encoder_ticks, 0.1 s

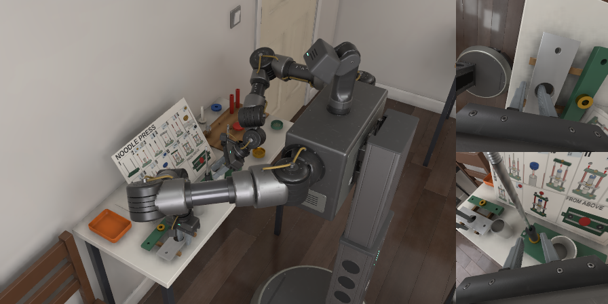R joints 86 10 -117 120 -40 -56 -40, 465 32 104, 54 45 -71, 64 -76 0, 34. L joints 90 43 -124 117 -59 -14 71, 416 308 26, 0 0 -100, 100 4 0, 24. Torso joints 743. Base. Camera -260 1092 1322, 40 -64 -66, -85 -53 -1
3031,2159,721,3417,1597,1414,1596,34,3073,2541,642,3375,1373,1886,2860,24,743,0,0,2048

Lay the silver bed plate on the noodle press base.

3031,2160,721,3416,1598,1415,1595,34,3072,2541,642,3373,1373,1887,2858,2,743,0,0,2048
